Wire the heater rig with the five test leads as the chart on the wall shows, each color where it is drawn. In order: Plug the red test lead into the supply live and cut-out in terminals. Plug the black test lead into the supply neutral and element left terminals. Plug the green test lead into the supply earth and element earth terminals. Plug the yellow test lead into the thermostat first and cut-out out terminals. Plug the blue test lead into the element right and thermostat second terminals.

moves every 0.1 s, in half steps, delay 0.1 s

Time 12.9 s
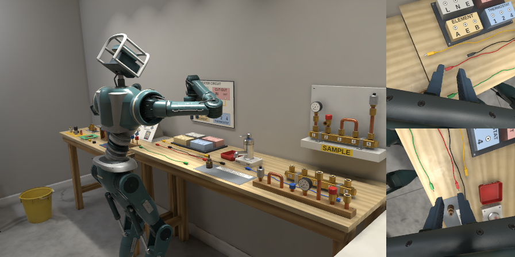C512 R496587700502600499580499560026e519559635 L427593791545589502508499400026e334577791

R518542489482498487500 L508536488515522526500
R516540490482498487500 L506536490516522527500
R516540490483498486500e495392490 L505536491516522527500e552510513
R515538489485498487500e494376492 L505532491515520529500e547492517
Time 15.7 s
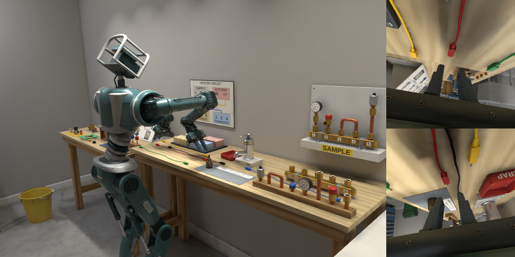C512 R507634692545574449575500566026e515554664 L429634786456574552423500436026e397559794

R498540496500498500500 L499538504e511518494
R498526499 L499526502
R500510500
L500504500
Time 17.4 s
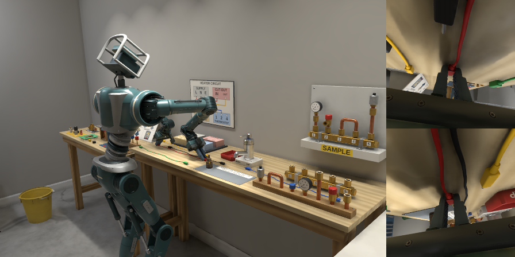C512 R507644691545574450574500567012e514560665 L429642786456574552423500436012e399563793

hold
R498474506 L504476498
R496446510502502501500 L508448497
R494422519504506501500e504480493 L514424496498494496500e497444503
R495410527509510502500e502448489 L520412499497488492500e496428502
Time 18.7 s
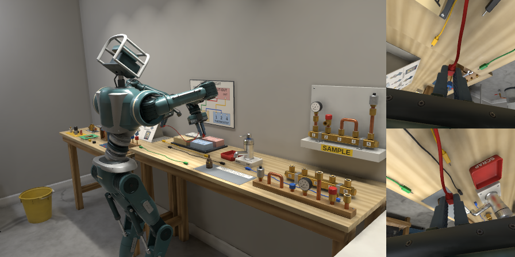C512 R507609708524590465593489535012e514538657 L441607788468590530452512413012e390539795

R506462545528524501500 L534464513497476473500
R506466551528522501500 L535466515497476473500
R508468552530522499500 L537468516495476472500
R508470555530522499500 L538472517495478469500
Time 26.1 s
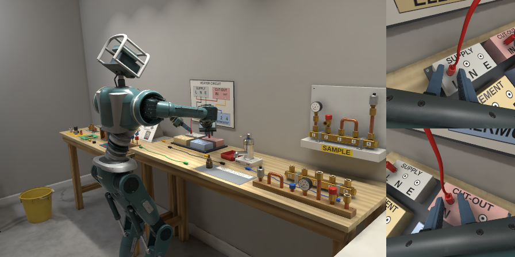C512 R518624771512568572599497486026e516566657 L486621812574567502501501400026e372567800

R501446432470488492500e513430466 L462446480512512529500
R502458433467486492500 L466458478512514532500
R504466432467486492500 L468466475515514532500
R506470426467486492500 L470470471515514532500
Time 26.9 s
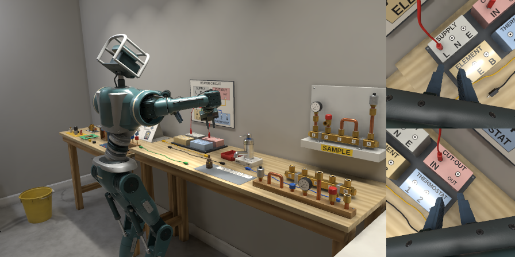C512 R521608740512592538598483510026e518547644 L471605800538592507478516404026e376551800

R512494415467486492500e498474472 L473494461515514532500e531468492
R511498414467486492500 L473498461513514530500e538476490
R512502415468488491500 L474502459513514530500
R512506415467488490500 L474506459515512532500
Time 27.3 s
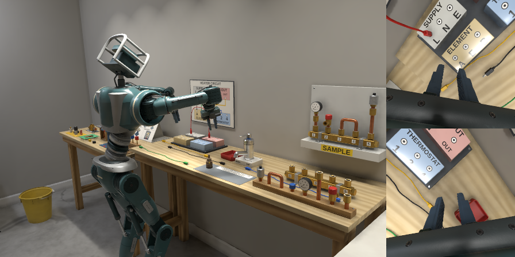C512 R523607722515597517595481524026e518542637 L465604792518597514463520409026e383545798

R514508417467488490500 L477510459515512532500
R514514417467488492500 L477514459514514533500
R513518421467488492500 L477518462512514532500
R512520423468486491500 L480520465513514530500
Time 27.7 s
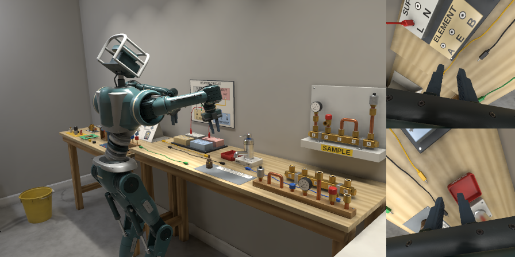C512 R527609704522598495591482538026e518542632 L460607783496597524450519415026e394543794

R510524427468486491500 L482524463515514532500
R511526433468488491500 L483526464515514532500
R513530437468488491500e500502503 L485530468513514530500
R510534443467488492500e501498508 L487534470513512530500
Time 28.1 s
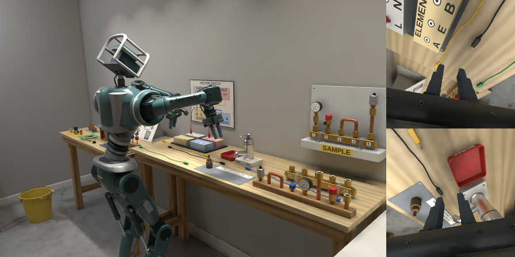C512 R529614689530592476585486551026e518542630 L456612775477591535438514423026e406544788

R508534448468488491500e502506513 L488538471513512530500
R508538454468486491500e504514520 L490540475513514530500e562514453
R507544461468486491500 L491542479515514532500e563510446
R506546468470488492500 L493546483515514529500e556520448
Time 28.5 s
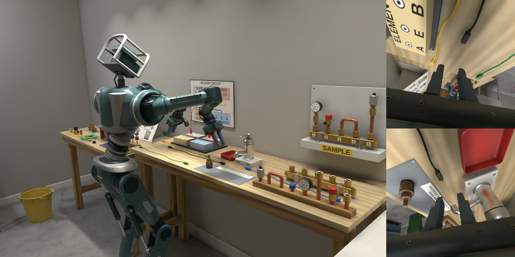C512 R531622678539582458579494561026e518545634 L454620769461579547428506431026e419547779

R503548479478492494500 L495550488509510521500
R502546489487496497500 L495546493504506511500
R500530494 L498528496502502504500
hold
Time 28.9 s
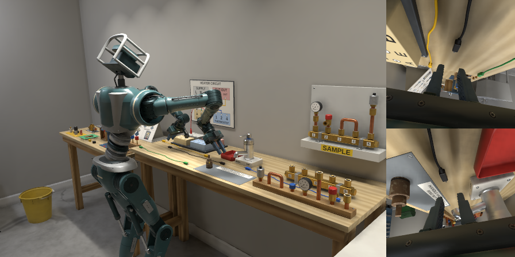C512 R532632673545574449575500566026e519549640 L453630767454570554424500436026e425553773

R500500500 L500502500
hold
hold
hold
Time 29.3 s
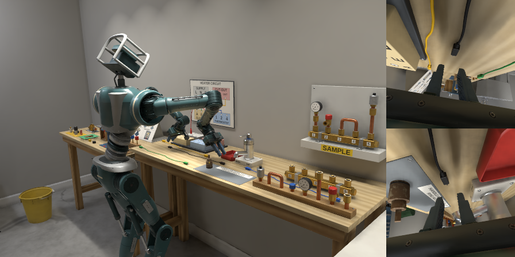C512 R532632673545574449575500566026e519549640 L453631767454570554424500435026e425554773

R497514497500498500496 L498512499500500500496
R497528495 L497526500
R497540495 L497538500
R497542497500498500500 L497542500
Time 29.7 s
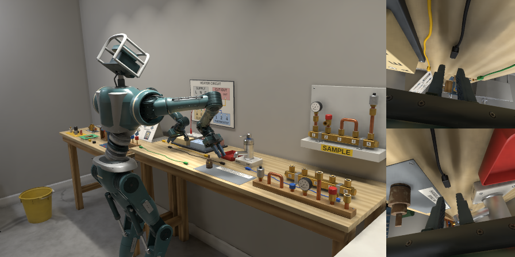C512 R531636673545574450575500567022e519552641 L453634767454570554424500436022e426557772

R497538497e502532501 L497538500
R498528499e501532496 L497528500e500514497
R500516500 L500514500
R500506500 L501506498
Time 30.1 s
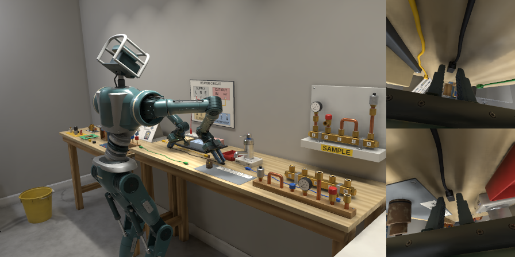C512 R531643672545574450574500567022e519558641 L452641767454570554424500435022e426560771

R500502500
hold
R500500500500500500478 L500500500500498500478
hold
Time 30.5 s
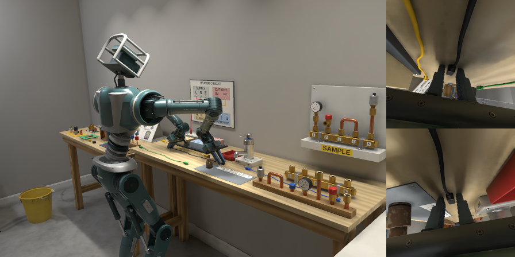C512 R531644672545574450574500567022e519558641 L452642767454570554424500435022e426561771

L500500500500500500500
hold
hold
hold
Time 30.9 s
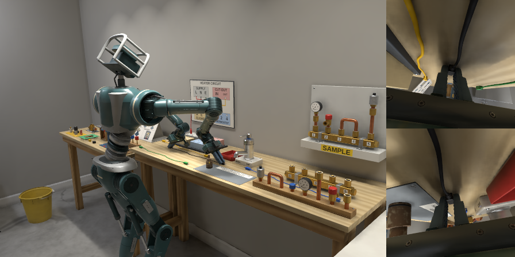C512 R531644672545574450574500567012e519558641 L452642767454570554424500435012e426561771

R498474506 L501476498
R494446513 L505448497
R489422525504506501500 L510424495498496496500
R484412537509512502500 L511414499497490492500
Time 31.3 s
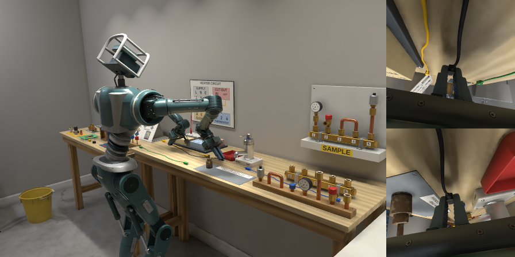C512 R530634675545575450575499566012e519553640 L453632766454571553424501435012e425554773

R482414548516518503500 L511416502495482485500
R481424552520522504500 L510426504493476481500e474444520
R484438552524526505500 L510438506493472478500e473440516
R485448553524528505500 L511448509491472477500e467450519
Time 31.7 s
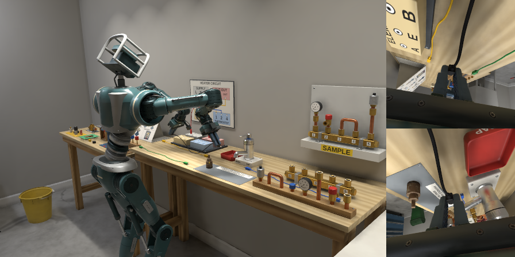C512 R526617686535583456585493553012e519546640 L456616767457579543437507423012e420542777

R484454555526528504500 L511454509493472475500e463464524
R482456561527526502500 L509458511493472475500e461474527
R482458566527524502500 L509460514494474473500e459474526
R482462569527524502500 L509462514494474473500
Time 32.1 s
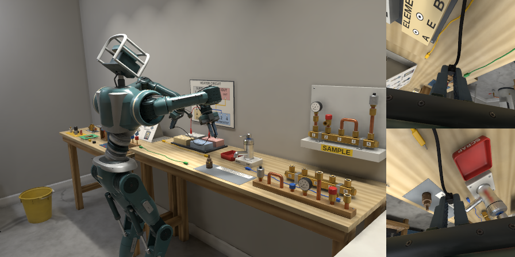C512 R522607699524591466594487533012e518543644 L458606769466589530455513411012e411535782

R481466574528524501500 L511464515495476472500
R480466578530524499500 L511466518495476472500
R478470584530522499500 L511468518496476470500
R476472588531522498500e491488537 L510472519495478469500
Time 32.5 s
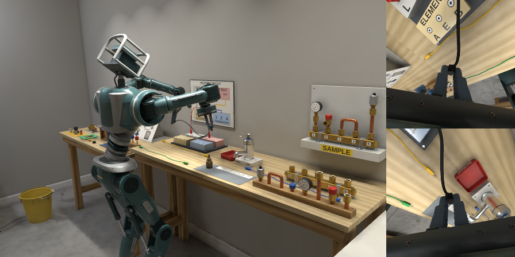C512 R517600716519597483598483513012e517541651 L460599773481596522476517405012e402531787

R474476594533520499500e489488540 L511476520496480468500e449502528
R473478598534518498500 L512478523496482468500
R473484601534516498500 L512484523496484468500
R473488604535512499500 L513486525496486465500
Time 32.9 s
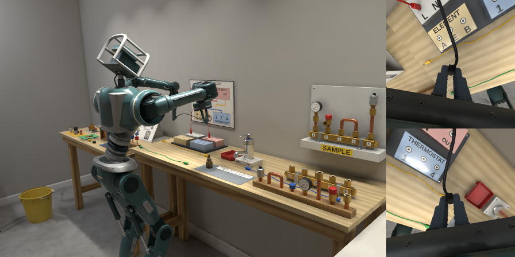C512 R512596737519598503598481494012e514540660 L462594778502598518494518402012e391532792

R474494607537510497500 L513492525497490463500
R472498608537508497500 L512498526497492463500
R472504608538504499500 L510504528495496464500
R474510607538502499500 L510508528493498462500
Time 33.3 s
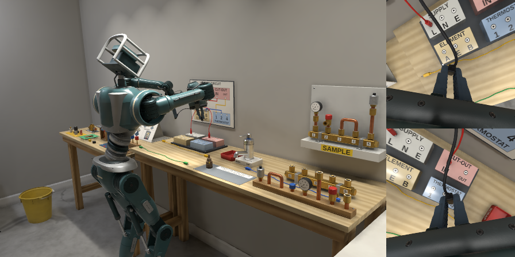C512 R505595760521594528597484483012e510542671 L465593783527595516504516401012e379535797

R476518601538500499500 L510514525493500462500
R477522597540496500500 L509520523492502464500
R479528591540494503500 L507526522492506464500
R480534584537492503500 L509532521490508465500
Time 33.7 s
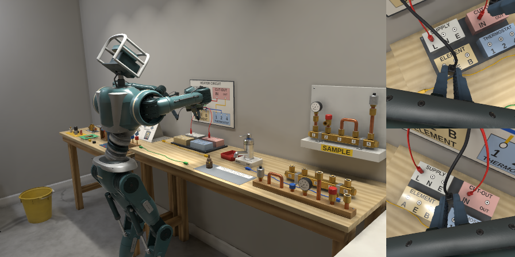C512 R500599781519582553598490481012e507550678 L467597789552584511506509401012e365544800

R482544579536492505500 L507542519488508465500
R483554575534492506500 L507550519488506468500
R486570568523494504500e473554535 L506566518491504479500
R488582556510496501500 L505578515495504490500e503532503
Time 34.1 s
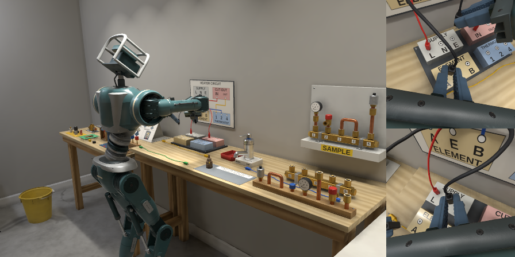C512 R495611797512569571599499484012e503562684 L468608793570572502503500400012e357554800

R493576536 L505574510498502496500
R497564516 L502558504
R502536504501500498500 L500532500
hold
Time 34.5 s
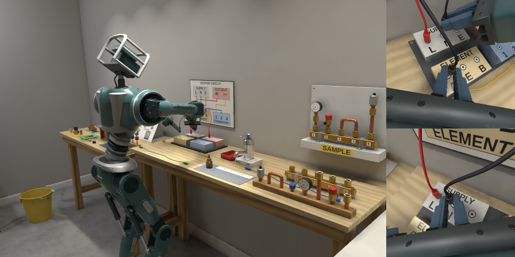C512 R494623802512568573599499485012e498569689 L469621794571570501502500400012e359559800

R501502498
L498500499
hold
L500500500
hold
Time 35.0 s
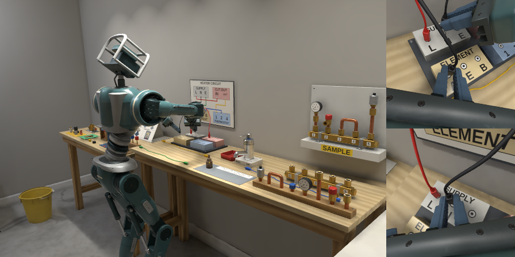C512 R494624802512568573599499485012e498570689 L469621794571571501502500400012e359559800

hold
L499502502
R503504497 L496504502501500498500
R503508497 L496508502
R502510501 L500508500
R499510504 L503510500
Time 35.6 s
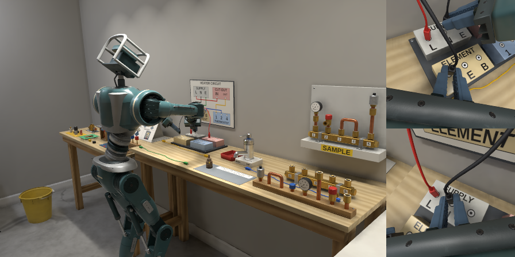C512 R495625801512568573599499485012e498570689 L468622795571570502502500400012e359560800

R499512504 L504512498
R500512500499500502500 L501512498
R498512499 L500512500
R501516498 L499514502500500503500
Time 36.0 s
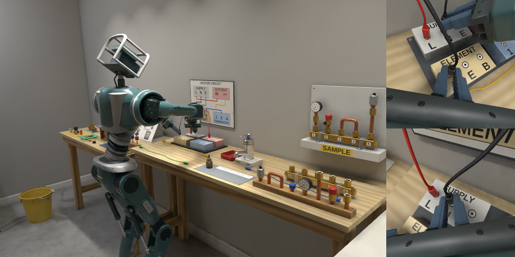C512 R494626802511568573599499485012e497571690 L469624794571570502502500400012e359561800

R500516497497500500500 L497514500
R500516497 L497518500
R501518496 L496518502499500504500
R501522496494500500500 L496522502
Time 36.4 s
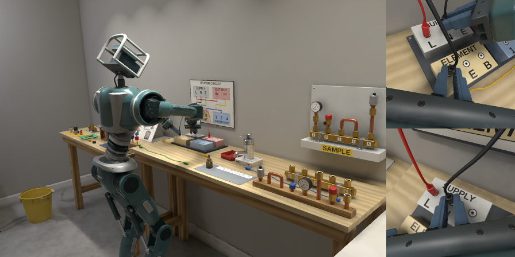C512 R494628802511567573599499485012e497572690 L469625794571570502502501400012e360561800

R500526494 L494526500e510496501
R500528494493500502500 L494530500499500507500e510500501
R501530493 L494532500
R501532493490500502500 L492530501501498508500
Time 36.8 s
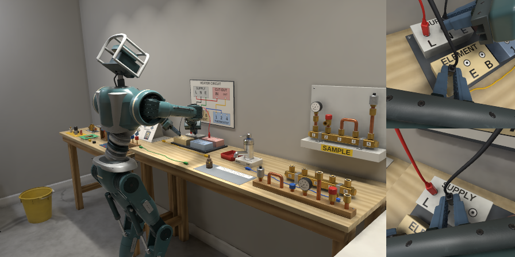C512 R494629802511567573599499486012e496573690 L469627794571570501501500400012e360561800

R499538492 L492536501499498510500
R499544492 L490540499
R501548490489502501500 L489546501498500511500
R499554489 L489550501
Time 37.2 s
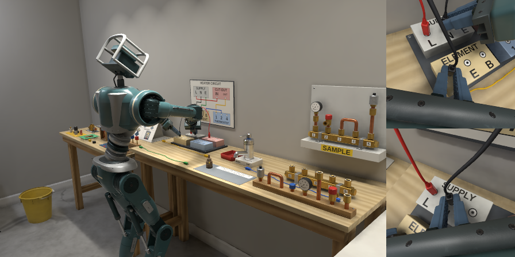C512 R494629802511567573599500486012e496574690 L469627794572570502502501400012e360562800

R503506505499500502500 L503506505499500502500
hold
hold
hold
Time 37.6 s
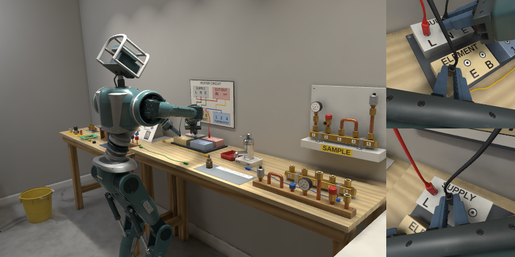C512 R494629802510567573599500486012e496574689 L469627795572570501502500400012e360562800

hold
hold
R502506504501500498510 L502504504500500500510
R502504504501500498514 L503504505500500500514
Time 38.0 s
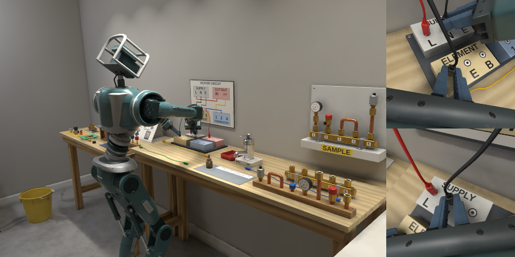C512 R494629802511567573599500485014e496573689 L469627795571570501502500400018e360562800

L503502503
hold
R500498500
R501498498 L497498500
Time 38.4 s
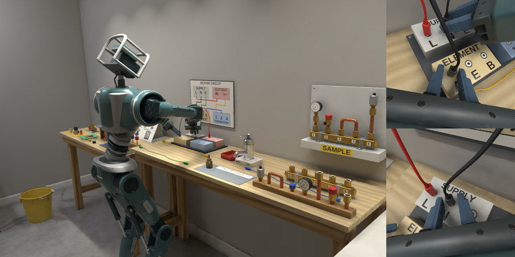C512 R495629803511567573599500485026e496574690 L469627795571570501502500400026e360562800

R499480486497498500500 L487480499503500503500
R495460469493498499500 L476458497505502507500
R492442445484494494500 L461442496507508514500
R489438430475490492500 L450438494510512522500
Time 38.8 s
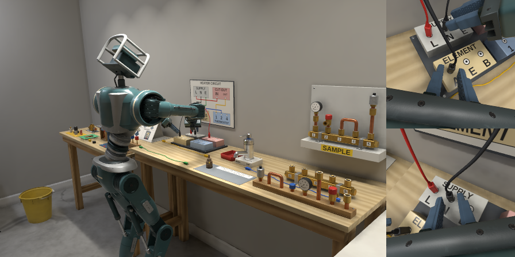C512 R494622796511571570599497488026e502568685 L464619795568574502499503400026e356557800

R489444419470486492500 L447444491513514530500e480452496
R487454414467486492500 L448454489515514532500e490458496
R488464410464486493500 L447462488516516533500e495462496
R488470404463486491500 L444468486515516534500e497472497
